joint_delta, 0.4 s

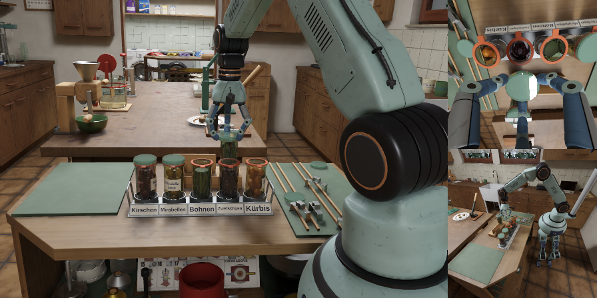R joints 93 34 89 10 57 -44, -39 -553 191, 0 -1 -100, 58 -81 0, 54, tips 0 -34 147, 30 18 146, -31 18 146. Torso joints 268. Base. Camera 407 341 465, -42 -86 -30, -90 43 3

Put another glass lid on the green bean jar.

R432529464507499524485t500511497i487493496m514492495 B500500500
